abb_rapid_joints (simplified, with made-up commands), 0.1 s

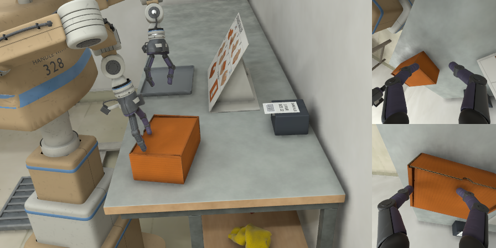R joints 108 -11 -113 108 -72 -6 106, 339 -46 113, 30 -6 -95, -20 97 -13, 92, tips 0 -52 147, 0 56 146. L joints 103 69 -100 138 -64 4 40, 295 256 161, 12 -38 -92, 52 81 -27, 63, tips 0 40 146, 0 -40 147. Torso joints 516. Base. Camera 761 -977 726, -26 83 -49, 96 25 -8
T_ROB_R: MoveAbsJ [108.0,-11.4,-112.8,108.2,-71.5,-5.9,105.6], v10, fine, tool0;
T_ROB_R: g_MoveTo 92.1;
T_ROB_R: Set_thumb [0.0,-52.5,146.6];
T_ROB_R: Set_index [0.0,56.3,146.1];
T_ROB_L: MoveAbsJ [102.7,69.1,-100.4,138.2,-63.7,4.4,40.2], v10, fine, tool0;
T_ROB_L: g_MoveTo 63.2;
T_ROB_L: Set_thumb [0.0,39.9,145.9];
T_ROB_L: Set_index [0.0,-39.9,146.9];
Set_torso [516.1];
Set_base [0.0,0.0,0.0];

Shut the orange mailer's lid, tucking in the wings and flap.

T_ROB_R: MoveAbsJ [108.1,-11.7,-112.8,107.9,-71.8,-5.5,105.4], v20, fine, tool0;
T_ROB_R: g_MoveTo 89.7;
T_ROB_R: Set_thumb [0.0,-52.7,146.5];
T_ROB_R: Set_index [0.0,53.3,147.1];
T_ROB_L: MoveAbsJ [102.3,69.8,-100.4,137.7,-63.0,4.5,39.5], v30, fine, tool0;
T_ROB_L: g_MoveTo 57.0;
T_ROB_L: Set_thumb [0.0,34.9,146.0];
T_ROB_L: Set_index [0.0,-34.9,146.9];
